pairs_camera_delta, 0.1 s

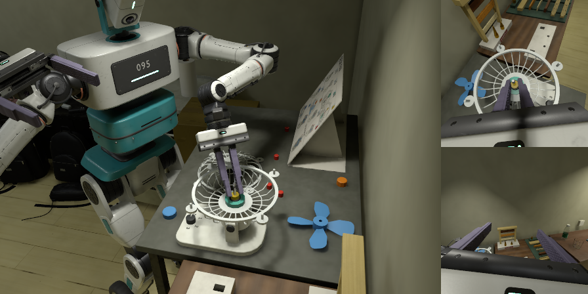R -279 -89 668, 86 36 -37, -51 60 -62, 128. L 36 113 962, 22 97 -3, -96 21 -18, 19. Base. Camera 773, -6 -84 -54

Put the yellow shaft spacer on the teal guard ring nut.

R: position x=+0 y=+0 z=+0 | L: rotation rx=+0.0 ry=+0.1 rz=+0.0 grip=+19 | base forward=+0 left=+0 turn_left=+0.0
